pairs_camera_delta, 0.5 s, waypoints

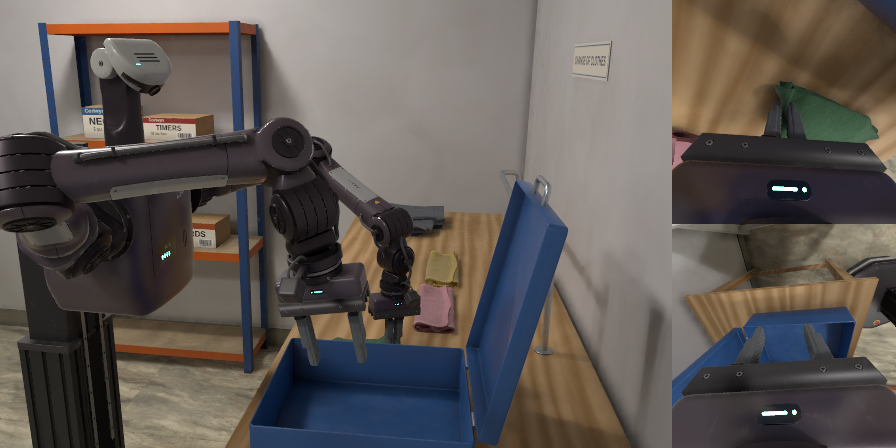R 2 172 826, 20 92 35, -96 11 25, 54. L 133 276 1434, 0 96 26, -97 7 -25, 7. Base. Camera 674, 0 -97 -26

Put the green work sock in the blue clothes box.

R: position x=+0 y=+0 z=+0 | L: position x=-75 y=-179 z=-49 rotation rx=+0.2 ry=+32.0 rz=+8.8 grip=-3 | base forward=+0 left=+0 turn_left=+0.0
